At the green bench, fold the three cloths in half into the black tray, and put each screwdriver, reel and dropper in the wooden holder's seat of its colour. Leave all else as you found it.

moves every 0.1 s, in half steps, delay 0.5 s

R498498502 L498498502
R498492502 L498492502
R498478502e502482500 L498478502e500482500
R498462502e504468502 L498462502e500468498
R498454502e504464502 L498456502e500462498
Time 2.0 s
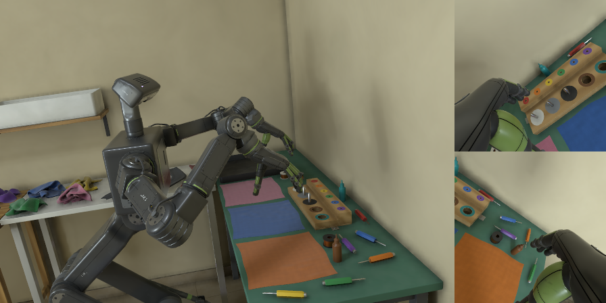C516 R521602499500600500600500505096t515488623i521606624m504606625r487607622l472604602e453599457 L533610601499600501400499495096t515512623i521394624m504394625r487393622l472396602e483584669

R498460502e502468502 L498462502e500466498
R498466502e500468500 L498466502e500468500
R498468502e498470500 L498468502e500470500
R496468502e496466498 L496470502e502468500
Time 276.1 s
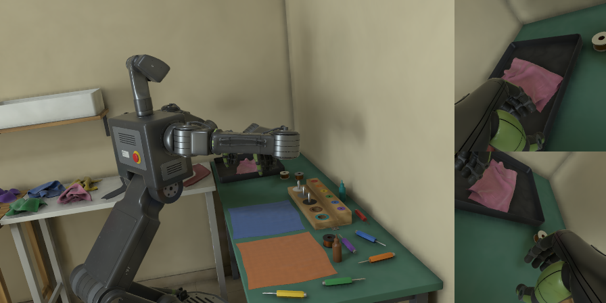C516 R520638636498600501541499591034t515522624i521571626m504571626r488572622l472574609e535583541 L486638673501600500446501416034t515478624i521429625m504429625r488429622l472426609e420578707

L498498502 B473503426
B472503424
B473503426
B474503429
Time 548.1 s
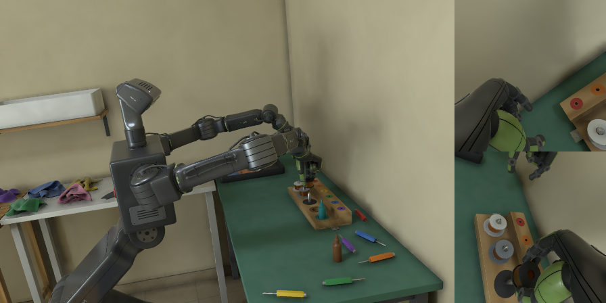C516 R558635587500600500558500581035t515520624i524568626m507571625r490543557l478541552e511574500 L562625640504600497400504491025t515481624i515425625m506457574r490460566l479461560e465591662

R498508498
R498508498
R498508498
R498508498
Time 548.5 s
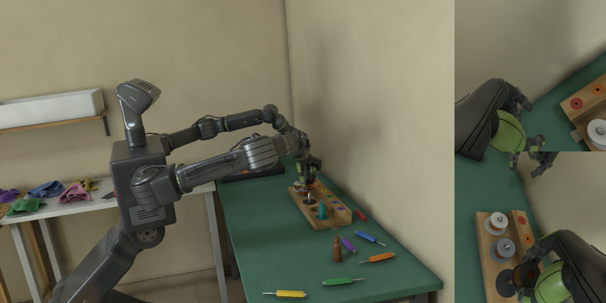C516 R558637587500600500558500581035t515520624i524568626m507571625r490543557l478541552e512575500 L562625640504600497400504491025t515481624i515425625m506457574r490460566l479461560e465591662

R498510498
R498510498
R498508498
R498508498
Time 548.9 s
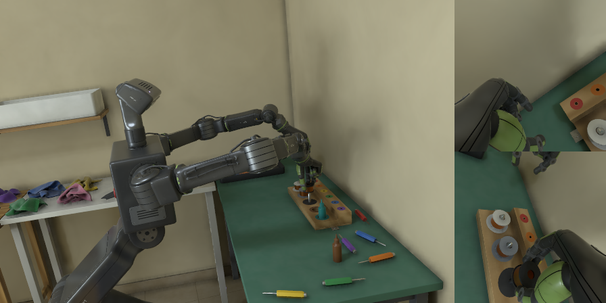C516 R558640587500600500558500581035t515520624i524568626m507571625r490543557l478541552e512576500 L562625640504600497400504491025t515481624i515425625m506457574r490460566l479461560e465591662

R498508498
R498508500
R498508500
R498508498
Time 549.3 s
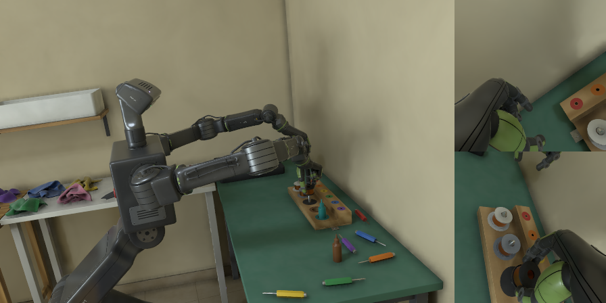C516 R558642587500600500558500581035t515520624i524568626m507571625r490543557l478541552e512578500 L562625640504600497400504491025t515481624i515425625m506457574r490460566l479461560e465591662

R498508498
R498508498e500502504
R498510498e500502506
R498508498
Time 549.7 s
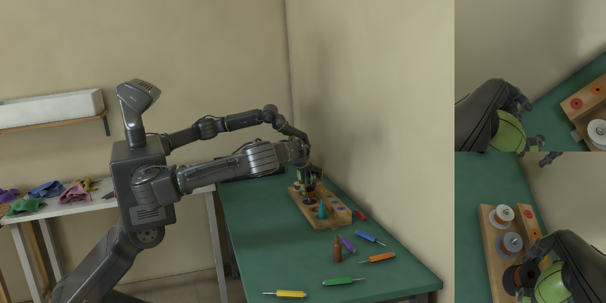C516 R558645587500600500558500581035t515520624i524568626m507571625r490543557l478541552e512579500 L562625640504600497400504491025t515481624i515425625m506457574r490460566l479461560e465591662

R498508498
R498508498
R498510498
R498506498500498498500
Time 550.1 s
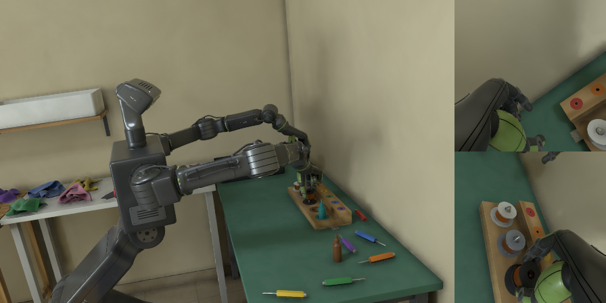C516 R558647587500600500558500581035t515520624i524568626m507571625r490543557l478541552e512580501 L562625640504600497400503491025t515481624i515425625m506457574r490460566l479461560e465591662

R498502498
R498500498500500500500
hold
hold
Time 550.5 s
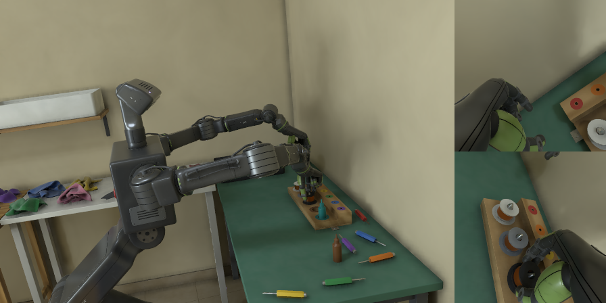C516 R558650587500600500558500581035t515520624i524568626m507571625r490543557l478541552e512581501 L562625640504600497400504491025t515481624i515425625m506457574r490460566l479461560e465591662

Rt501505499i499496499
Rt500502500i500499500m500499500
Rt500499500i500501500m500501500
Rt500497500i500504500m500504500
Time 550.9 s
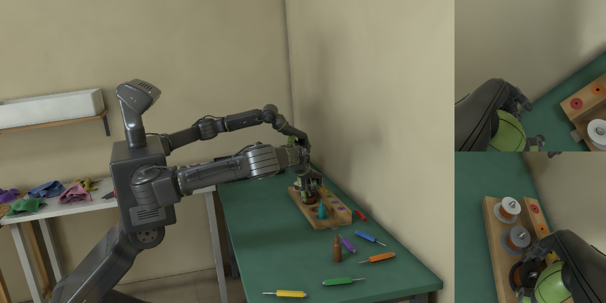C516 R558651587500600500558500582035t515520624i524568626m507571625r490543557l478541552e513581501 L562625640504600497400504491025t515481624i515425625m506457574r490460566l479461560e465591662

Rt500495500i500505500m500506500
Rt500493500i500511500m500508500r500500502l500500502
Rt500497500r500497504l501498505
Rr500499503l500499503
Rr500500502l500500503
Rr500500502l500500502
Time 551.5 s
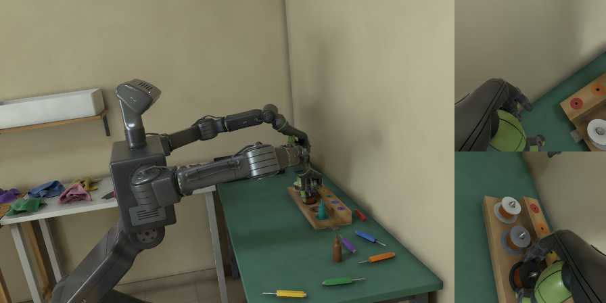C516 R558651587500600500558500582040t515517624i524571626m507574625r490543557l478541552e513581501 L562625640504600497400503491025t515481624i515425625m506457574r490460566l479461560e465591662

hold
Rr500500502
Rr500500502l501500501
Rr500500502
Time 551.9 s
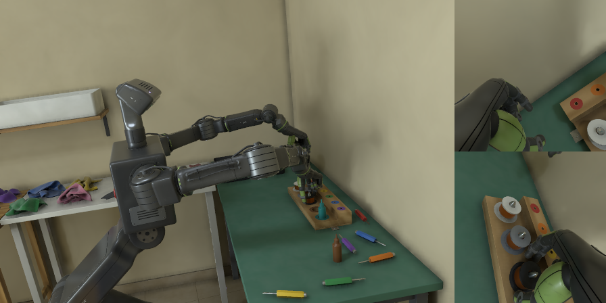C516 R558651587500600500558500582052t515513624i524580626m507581625r490541561l478540556e513581501 L562625640504600497400504491025t515481624i515425625m506457574r490460566l479461560e465591662

hold
Rr500499501l500499501
R498488498r500499501
R498476498
R496458492
R490446482l501500500
R482442464502498502500e492468458
R475444446502496504500
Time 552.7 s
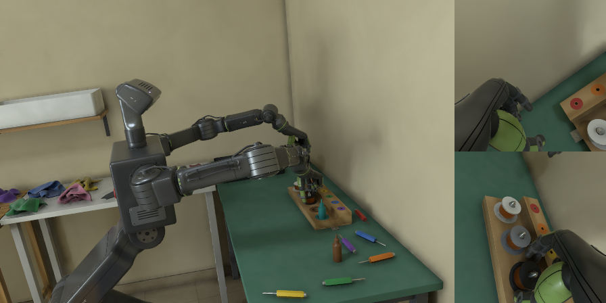C516 R558651587500600500558500582052t515513624i524580626m507581625r490541565l478540559e513581501 L562625640504600497400504491025t515481624i515425625m506457574r490460566l479461560e465591662

R469452432502494504500
R465464424502494504500
R467474416504494506500
R469482412504492506500e471502414
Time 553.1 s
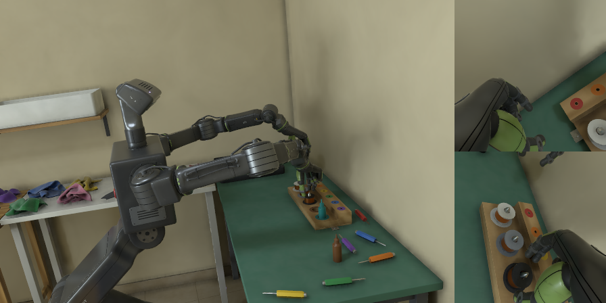C516 R557643585500600500558500582052t515513624i524580626m507581625r490540566l478539560e512578498 L562625640504600497400503491025t515481624i515425625m506457574r490460566l479461560e465591662

R473492410502492506500
R475498410502492508500
R475504406502490508500
R477504406504490506500
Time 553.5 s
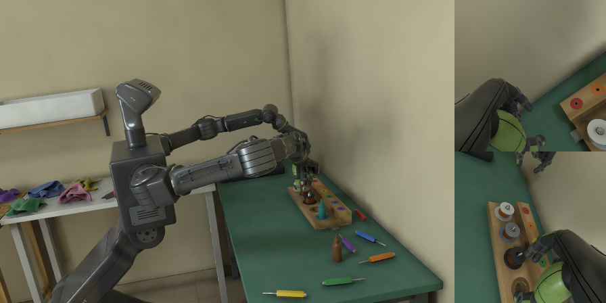C516 R551633571498600502555499584052t515513624i524580626m507581625r490540566l479539560e508572482 L562625640504600497400503491025t515481624i515425625m506457574r490460566l479461560e465591662

R477506408504492506500
R477506408502492506500e453524440
R477504408502492506500e449518445
R477504408504490506500
